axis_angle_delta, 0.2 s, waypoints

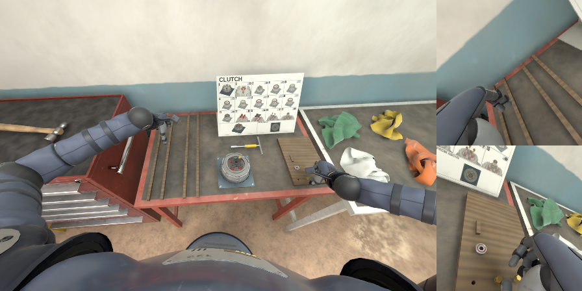R 438 -369 850, 9 5 -99, 93 -36 7, 10, tips 18 29 106, 18 64 108, 6 43 74, -10 40 66, -21 39 59. L 560 277 928, 0 0 -100, -99 -15 0, 84, tips 15 3 125, 24 -97 126, 6 -97 125, -10 -40 66, -22 -39 60. Base. Camera 123 6 1475, 58 5 -82, 8 -100 0

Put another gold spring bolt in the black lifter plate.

right position: 0.1 0.1 -1.4; gripper: 1.0; thumb: 0.0 0.0 0.0; index: 0.0 0.0 0.0; middle: 0.0 0.0 0.0; ring: 0.0 0.0 0.0; little: 0.0 0.0 0.0
left position: 0.0 0.0 0.0; gripper: 8.4; thumb: 0.0 -0.1 0.0; index: 0.0 0.1 0.0; middle: 0.0 0.0 0.0; ring: 0.0 0.0 0.0; little: 0.0 0.0 0.0
base: 0.0 0.0 0.0
